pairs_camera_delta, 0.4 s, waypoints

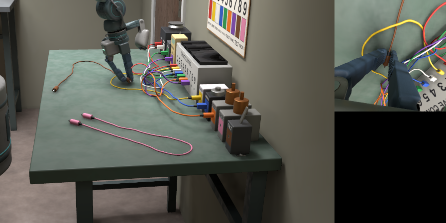R -135 -117 1670, 20 88 43, 87 -36 34, 10. Base. Camera 520, 4 -93 -36

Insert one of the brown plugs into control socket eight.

position x=+19 y=-40 z=-34 rotation rx=+0.1 ry=-9.0 rz=-2.1 grip=-10 | base forward=+0 left=+0 turn_left=+0.0
